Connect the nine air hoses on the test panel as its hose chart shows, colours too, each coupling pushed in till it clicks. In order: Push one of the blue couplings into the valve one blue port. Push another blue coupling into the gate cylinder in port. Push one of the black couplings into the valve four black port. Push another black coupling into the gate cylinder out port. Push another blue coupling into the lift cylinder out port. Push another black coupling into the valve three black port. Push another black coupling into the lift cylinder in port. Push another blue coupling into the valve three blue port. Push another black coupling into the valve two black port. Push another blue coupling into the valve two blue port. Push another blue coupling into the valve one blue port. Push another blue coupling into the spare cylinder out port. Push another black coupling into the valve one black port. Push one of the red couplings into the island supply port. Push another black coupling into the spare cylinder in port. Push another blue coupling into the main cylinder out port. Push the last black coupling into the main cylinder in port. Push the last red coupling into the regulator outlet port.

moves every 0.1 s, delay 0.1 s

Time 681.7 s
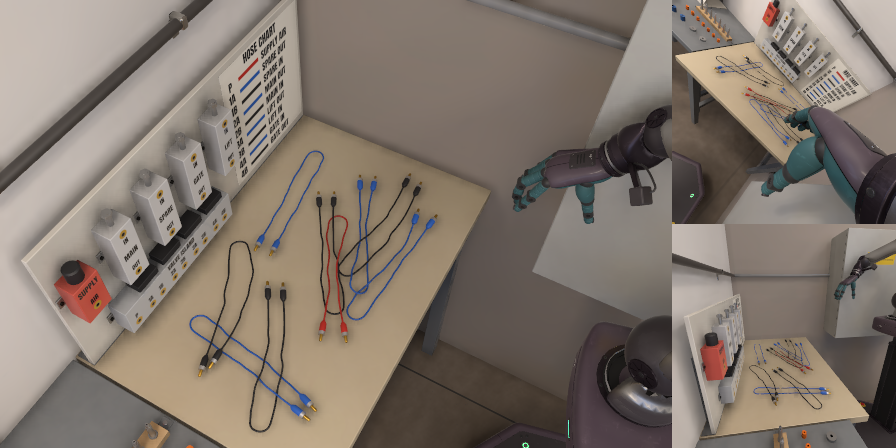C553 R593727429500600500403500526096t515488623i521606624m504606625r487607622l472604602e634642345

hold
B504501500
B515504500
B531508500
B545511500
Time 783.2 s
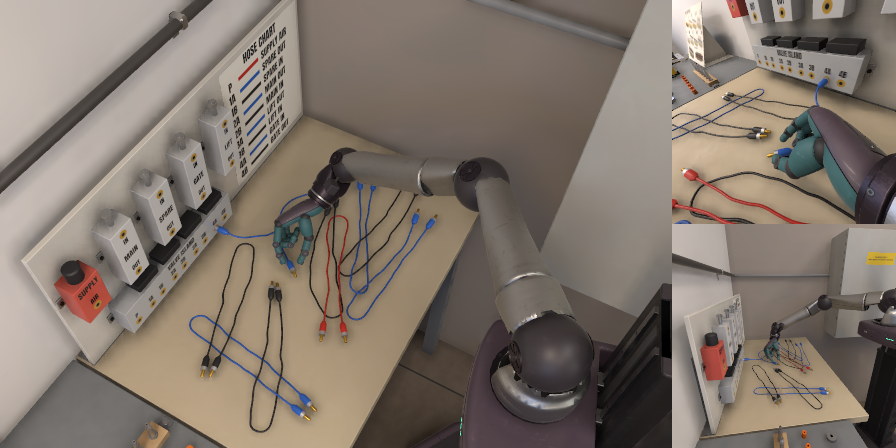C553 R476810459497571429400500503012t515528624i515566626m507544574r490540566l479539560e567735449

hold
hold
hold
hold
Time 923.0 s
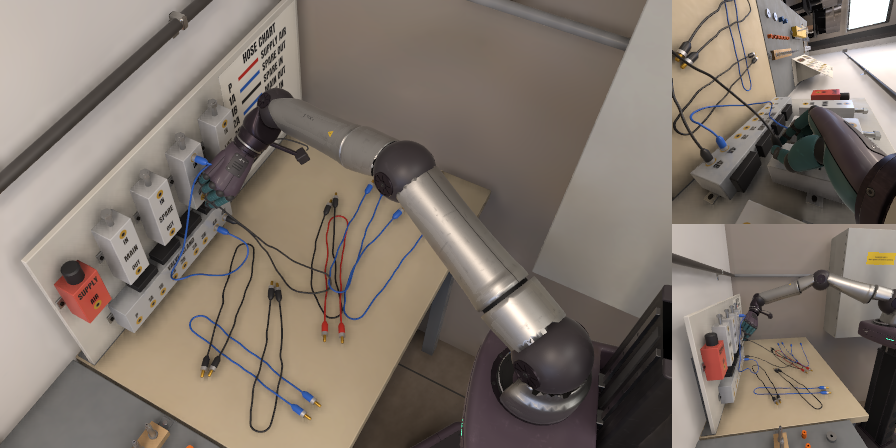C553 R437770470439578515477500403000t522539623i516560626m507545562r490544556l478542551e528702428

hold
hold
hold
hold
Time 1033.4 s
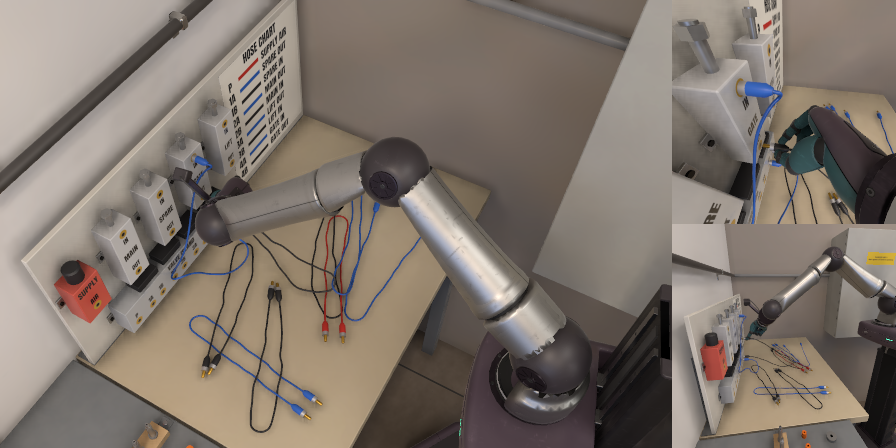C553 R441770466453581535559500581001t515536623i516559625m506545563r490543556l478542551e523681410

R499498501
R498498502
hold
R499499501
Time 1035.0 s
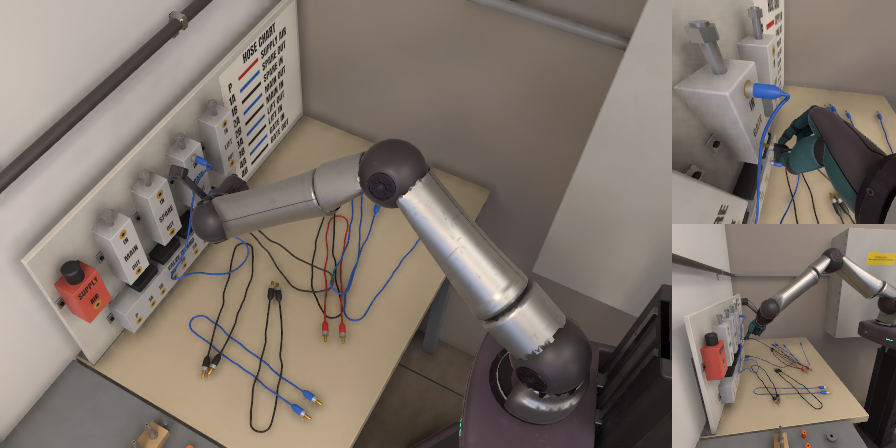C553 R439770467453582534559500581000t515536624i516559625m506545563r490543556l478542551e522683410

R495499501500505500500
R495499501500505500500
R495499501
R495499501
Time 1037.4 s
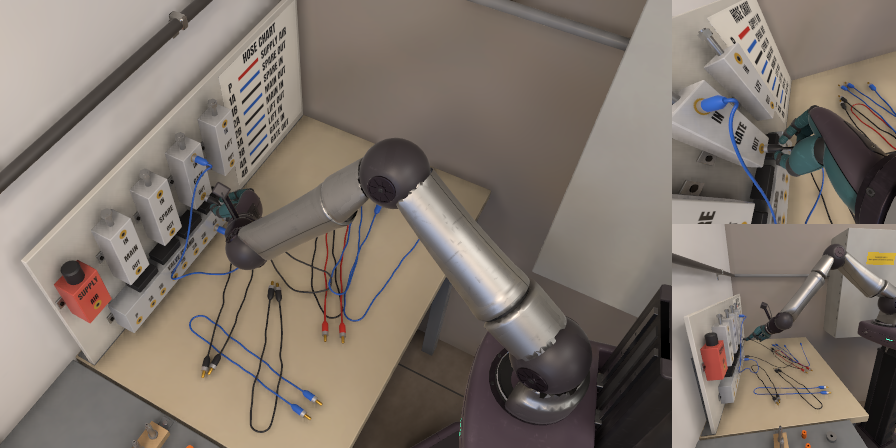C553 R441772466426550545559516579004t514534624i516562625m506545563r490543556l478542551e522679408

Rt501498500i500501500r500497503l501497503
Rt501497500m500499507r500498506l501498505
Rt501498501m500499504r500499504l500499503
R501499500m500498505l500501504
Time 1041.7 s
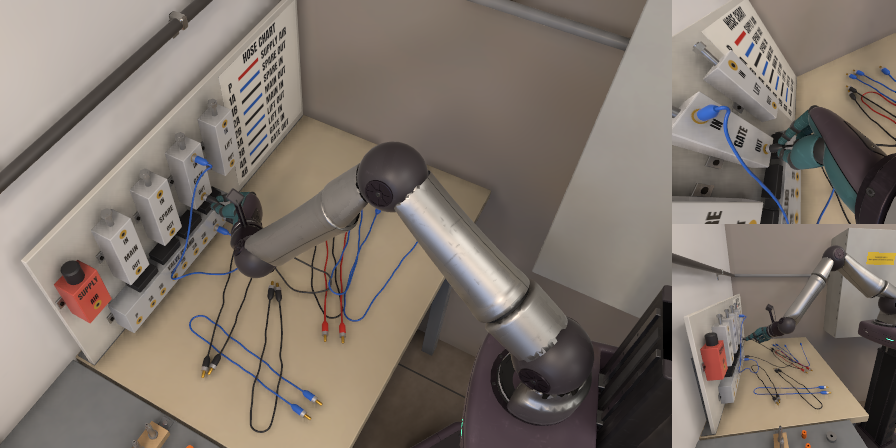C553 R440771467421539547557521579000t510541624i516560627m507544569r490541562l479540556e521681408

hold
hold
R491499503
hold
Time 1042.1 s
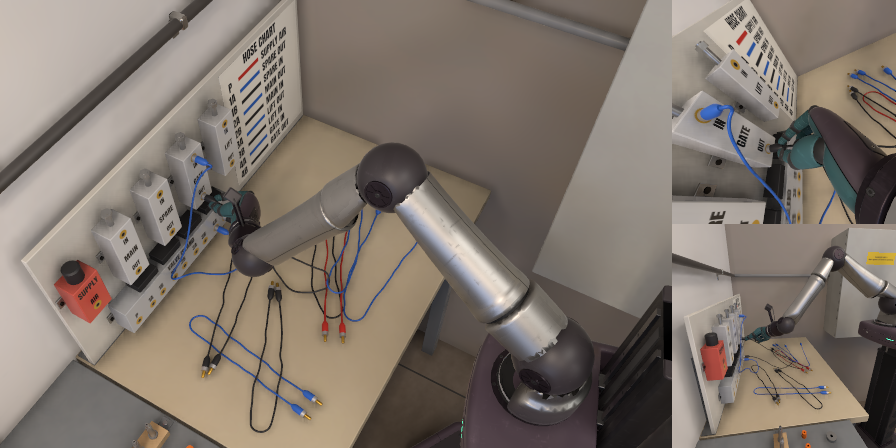C553 R439771467421540547557521579000t510541624i516560627m507544569r490541562l479540556e521682408

hold
hold
hold
hold
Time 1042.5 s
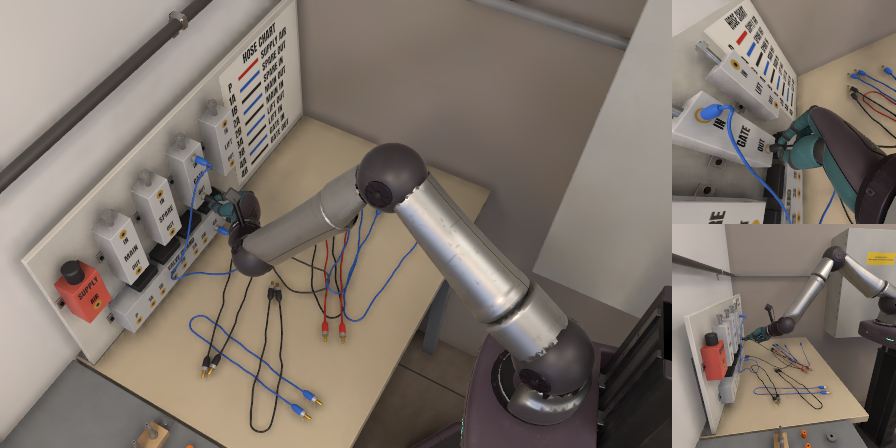C553 R439771467421540547557521579000t510541624i516560627m507544569r490541562l479540556e521682408

hold
hold
hold
hold
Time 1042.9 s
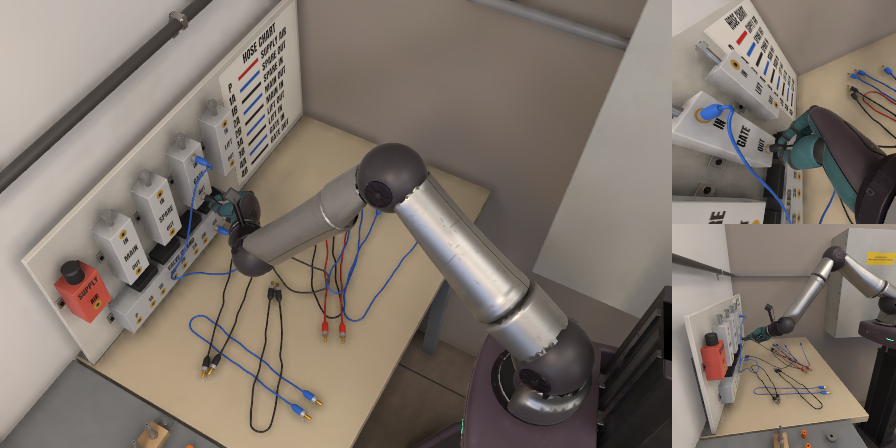C553 R439771467421540547557521579000t510541624i516560627m507544569r490541562l479540556e521682408

hold
hold
hold
hold
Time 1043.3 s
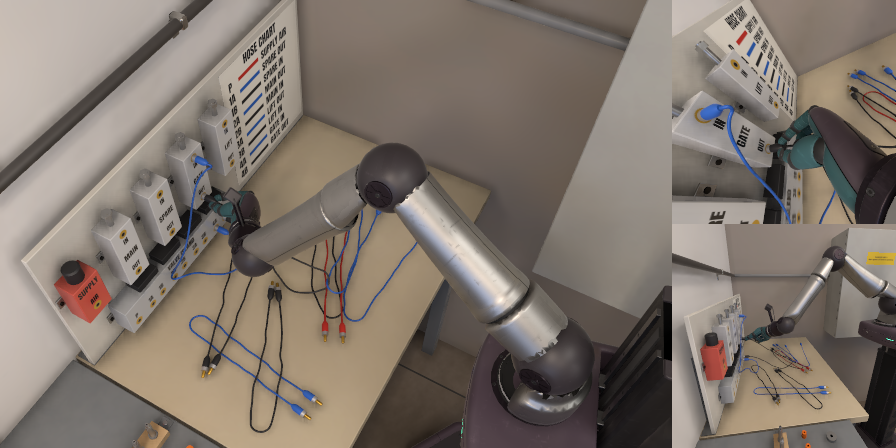C553 R439771467421540547557521579000t510541624i516560627m507544569r490541562l479540556e521682408

hold
hold
hold
hold
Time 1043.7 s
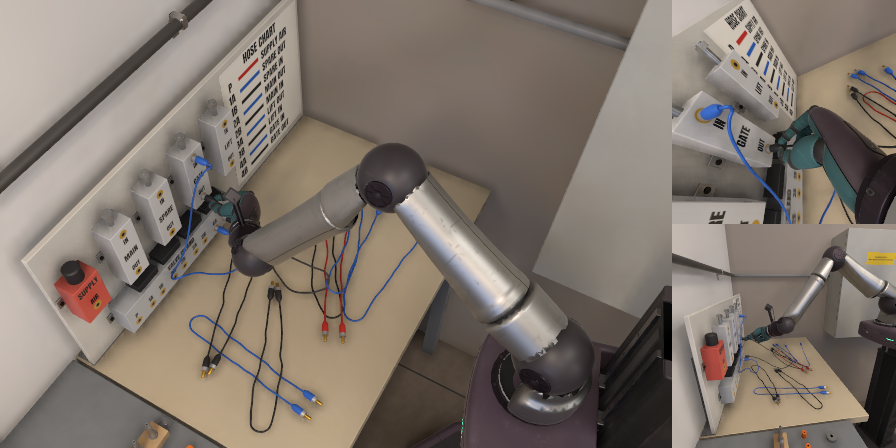C553 R439771467421540547557521579000t510541624i516560627m507544569r490541562l479540556e521682408

hold
hold
hold
hold
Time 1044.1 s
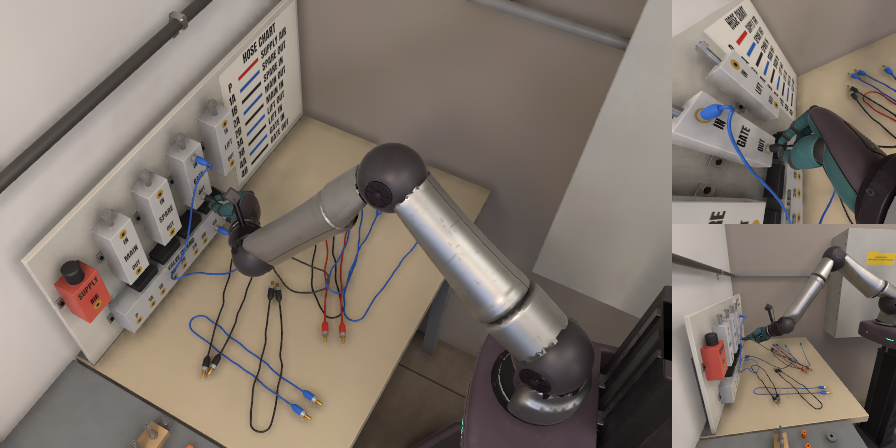C553 R439771467421540547557521579000t510541624i516560627m507544569r490541562l479540556e521682408

hold
hold
hold
hold
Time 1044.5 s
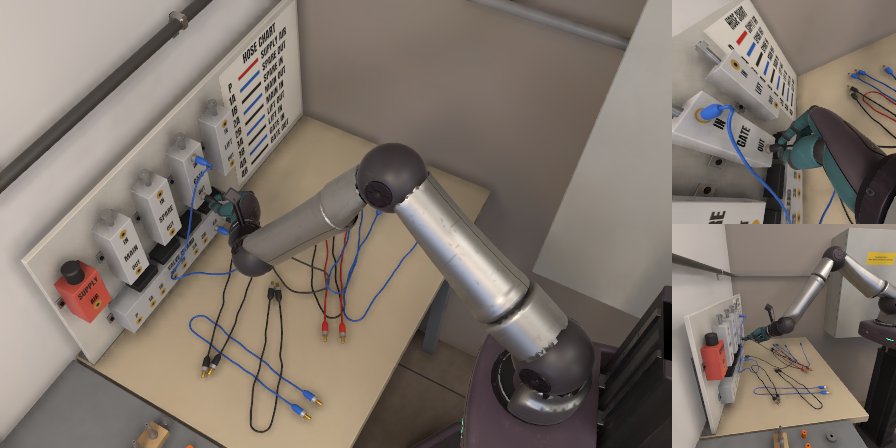C553 R439771467421540547557521579000t510541624i516560627m507544569r490541562l479540556e521682408

hold
hold
hold
hold
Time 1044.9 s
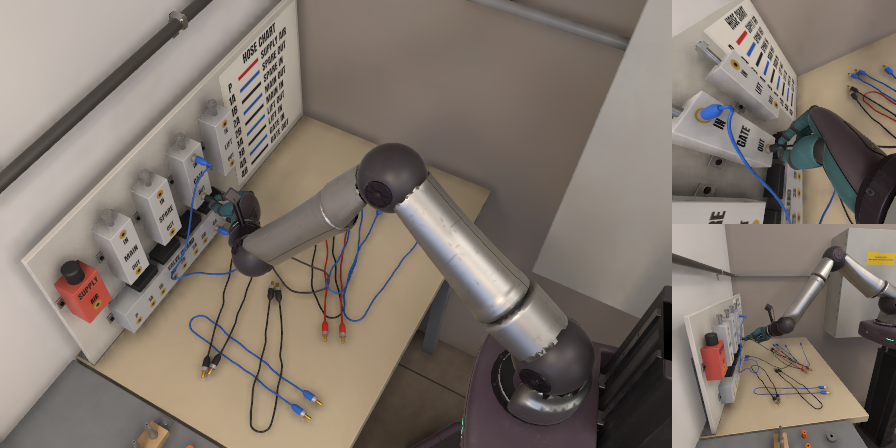C553 R439771467421540547557521579000t510541624i516560627m507544569r490541562l479540556e521682408

hold
hold
hold
hold
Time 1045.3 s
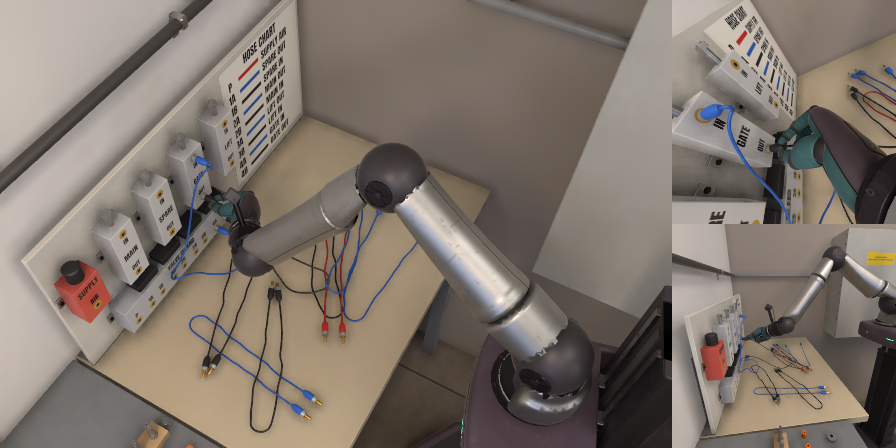C553 R439771467421540547557521579000t510541624i516560627m507544569r490541562l479540556e521682408

hold
hold
hold
hold
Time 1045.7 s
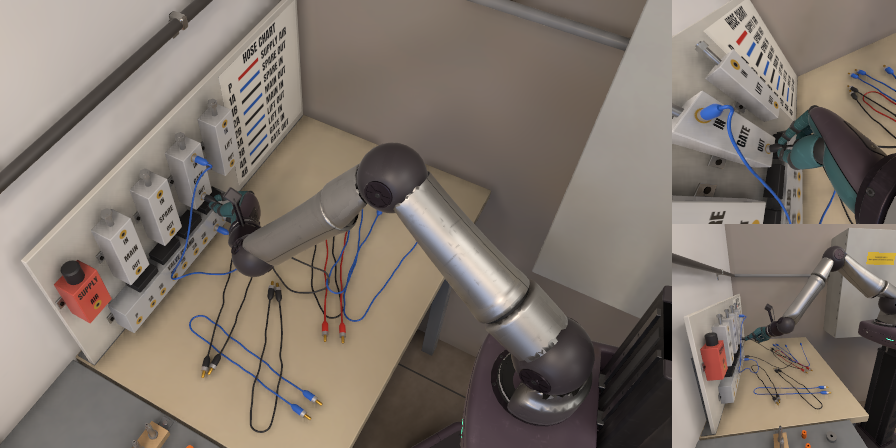C553 R439771467421540547557521579000t510541624i516560627m507544569r490541562l479540556e521682408

hold
hold
hold
hold
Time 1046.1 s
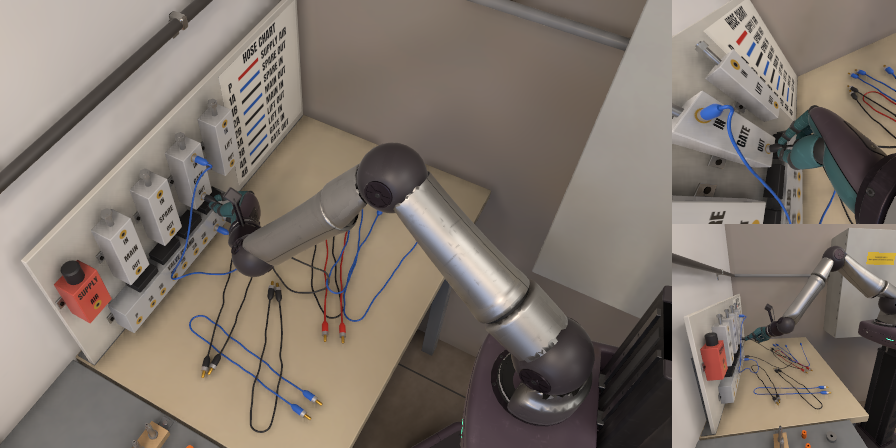C553 R439771467421540547557521579000t510541624i516560627m507544569r490541562l479540556e521682408

hold
hold
hold
hold
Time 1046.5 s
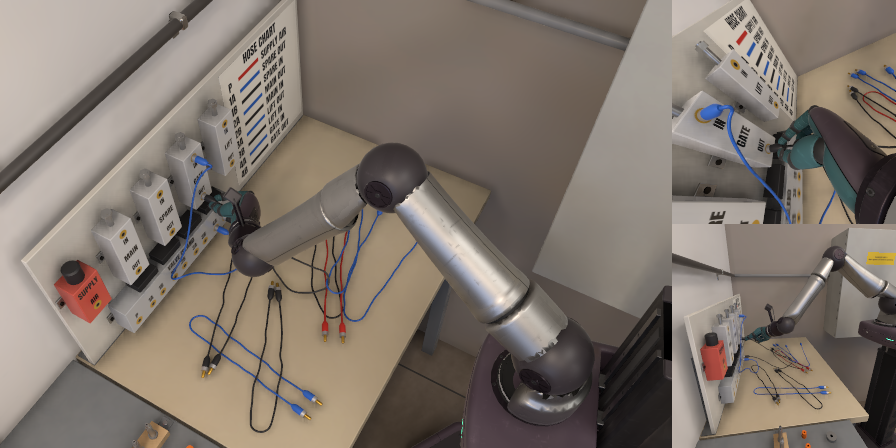C553 R439771467421540547557521579000t510541624i516560627m507544569r490541562l479540556e521682408

hold
hold
hold
hold
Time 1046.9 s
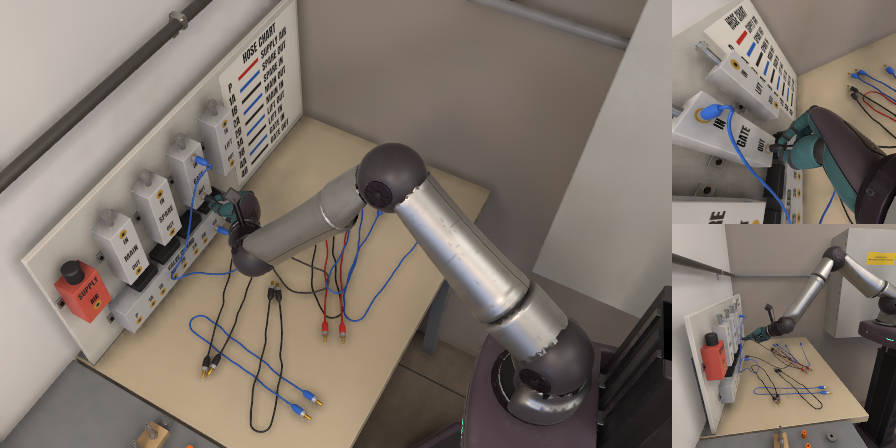C553 R439771467421540547557521579000t510541624i516560627m507544569r490541562l479540556e521682408

hold
hold
hold
hold
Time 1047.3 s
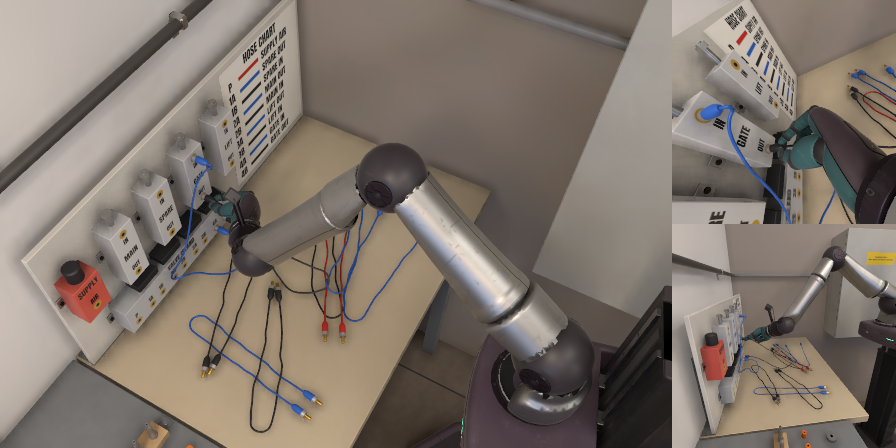C553 R439771467421540547557521579000t510541624i516560627m507544569r490541562l479540556e521682408

hold
hold
hold
hold
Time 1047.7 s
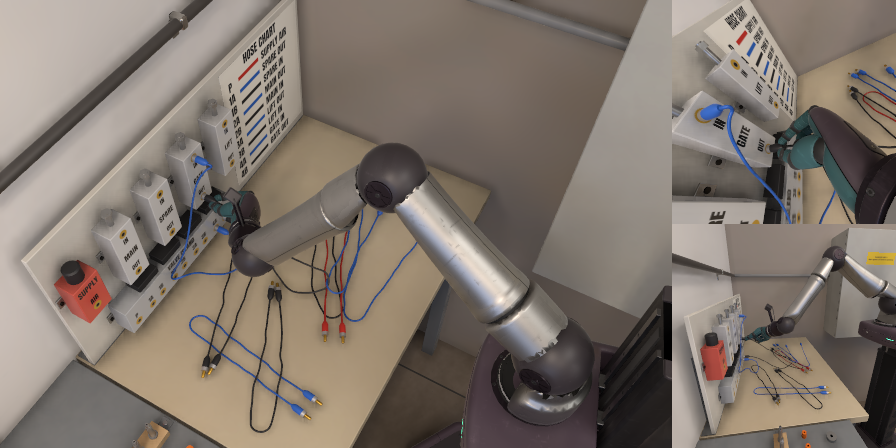C553 R439771467421540547557521579000t510541624i516560627m507544569r490541562l479540556e521682408

hold
hold
hold
hold
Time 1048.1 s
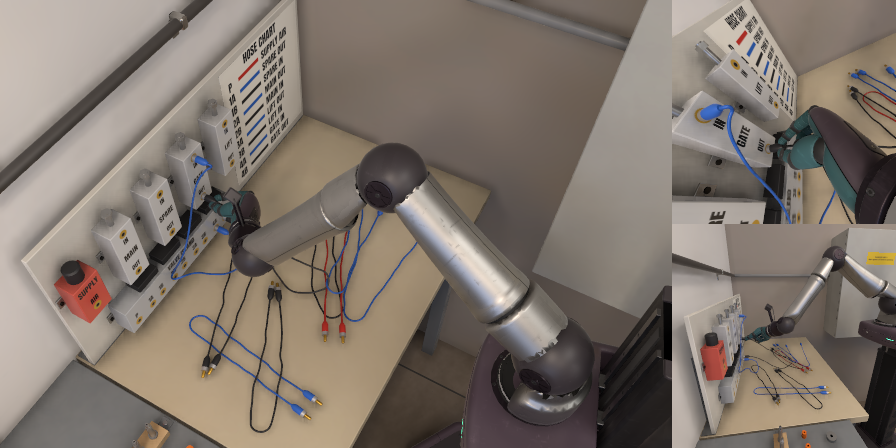C553 R439771467421540547557521579000t510541624i516560627m507544569r490541562l479540556e521682408

hold
hold
hold
hold
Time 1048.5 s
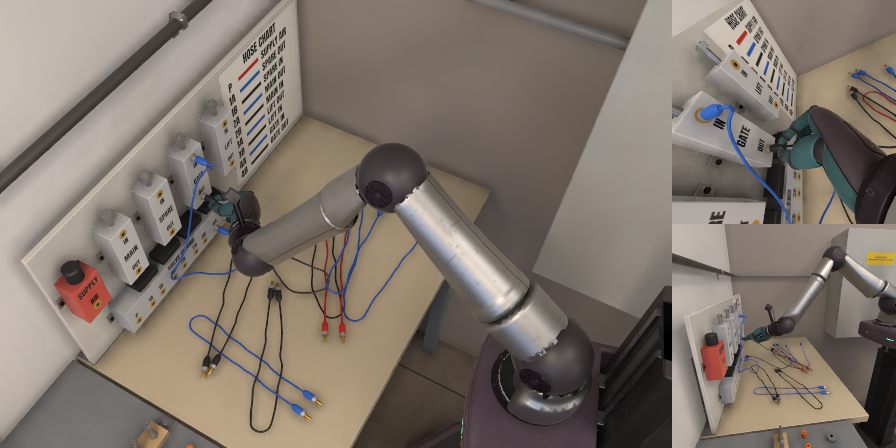C553 R439771467421540547557521579000t510541624i516560627m507544569r490541562l479540556e521682408

hold
hold
hold
hold
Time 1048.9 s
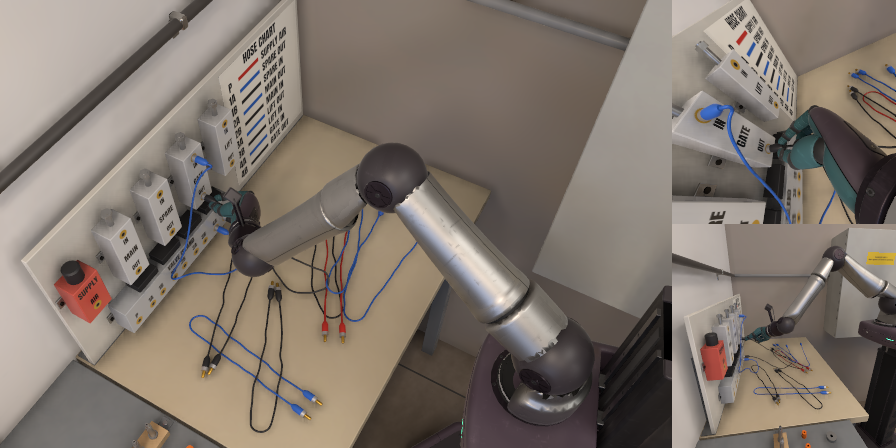C553 R439771467421540547557521579000t510541624i516560627m507544569r490541562l479540556e521682408

hold
hold
hold
hold
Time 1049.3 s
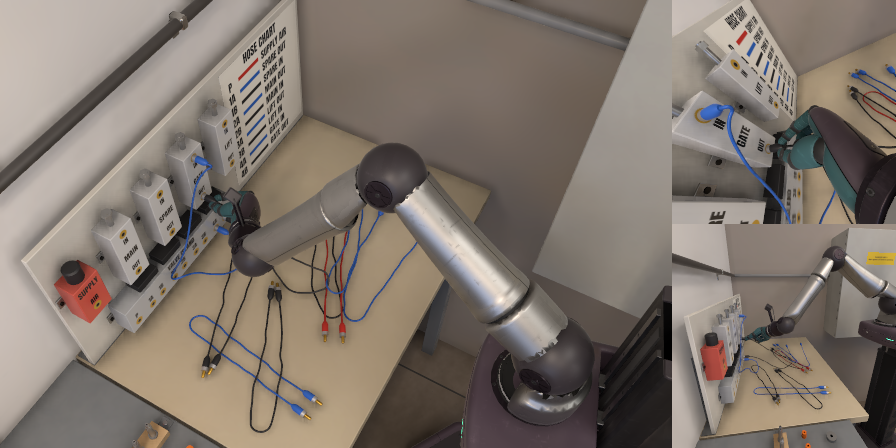C553 R439771467421540547557521579000t510541624i516560627m507544569r490541562l479540556e521682408

hold
hold
hold
hold
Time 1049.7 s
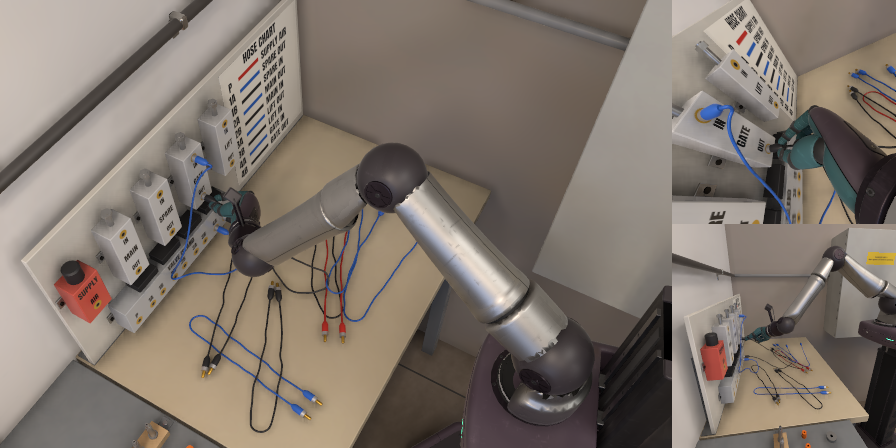C553 R439771467421540547557521579000t510541624i516560627m507544569r490541562l479540556e521682408

hold
hold
hold
hold
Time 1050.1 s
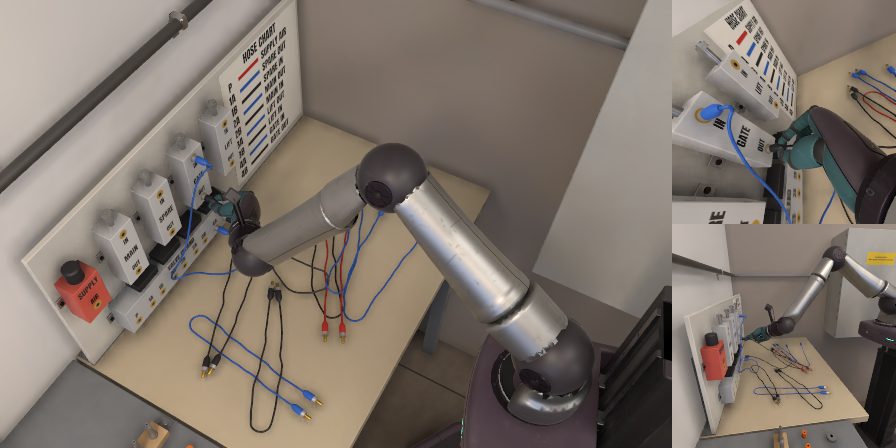C553 R439771467421540547557521579000t510541624i516560627m507544569r490541562l479540556e521682408

hold
hold
hold
hold
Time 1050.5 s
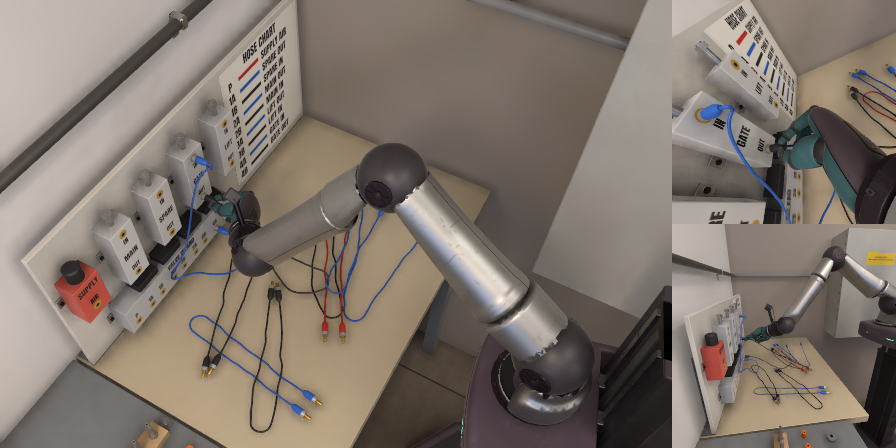C553 R439771467421540547557521579000t510541624i516560627m507544569r490541562l479540556e521682408

hold
hold
hold
hold
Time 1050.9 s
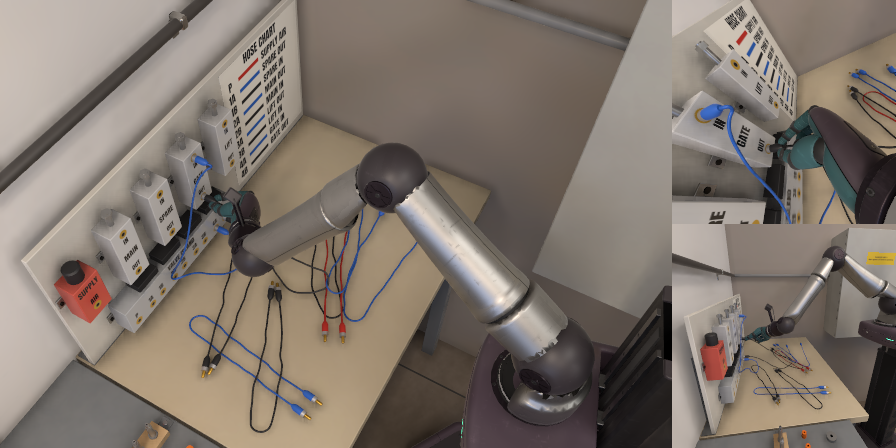C553 R439771467421540547557521579000t510541624i516560627m507544569r490541562l479540556e521682408

hold
hold
hold
hold
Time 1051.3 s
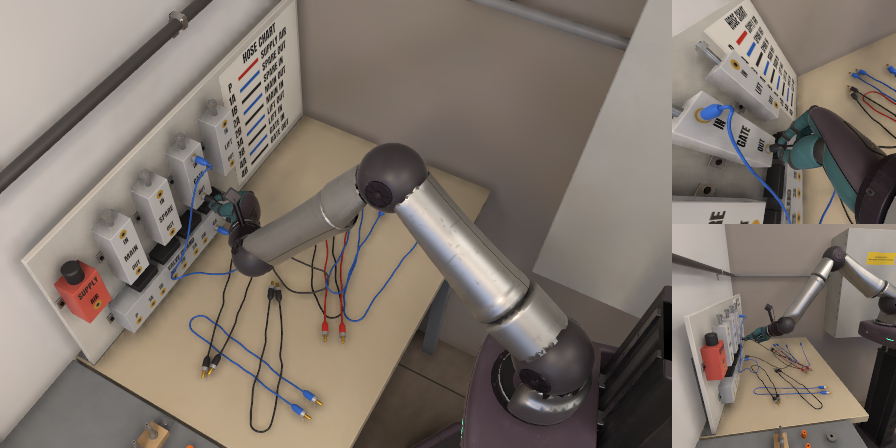C553 R439771467421540547557521579000t510541624i516560627m507544569r490541562l479540556e521682408

hold
hold
hold
hold
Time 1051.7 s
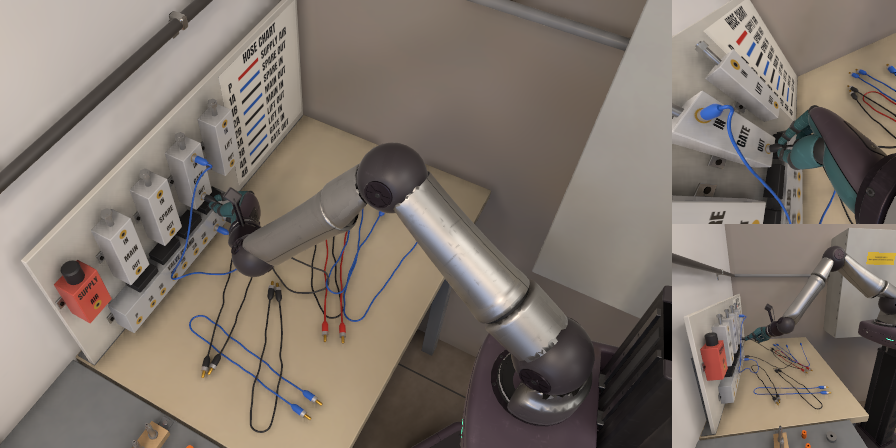C553 R439771467421540547557521579000t510541624i516560627m507544569r490541562l479540556e521682408

hold
hold
hold
hold
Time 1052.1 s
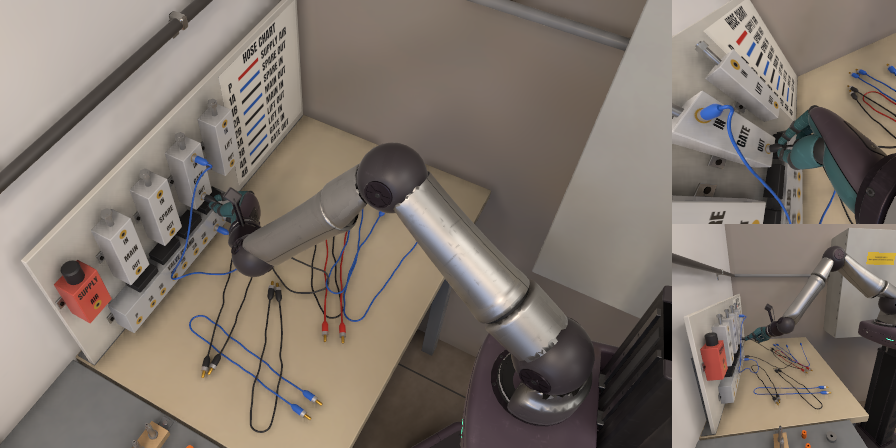C553 R439771467421540547557521579000t510541624i516560627m507544569r490541562l479540556e521682408

hold
hold
hold
hold
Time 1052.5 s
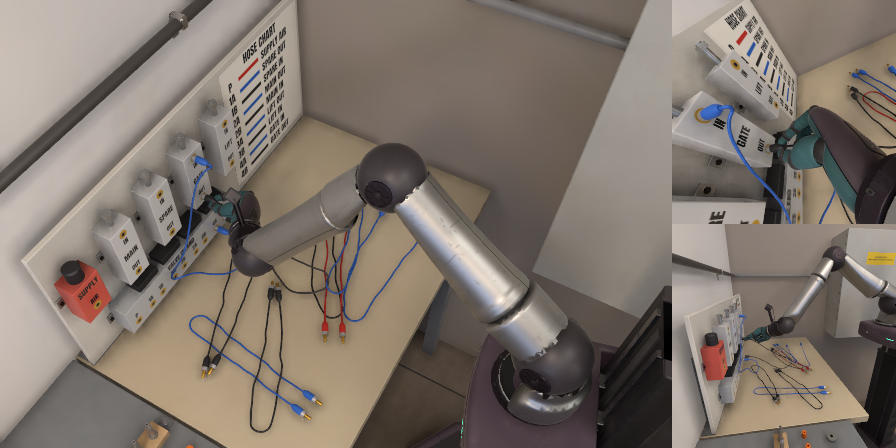C553 R439771467421540547557521579000t510541624i516560627m507544569r490541562l479540556e521682408

hold
hold
hold
hold
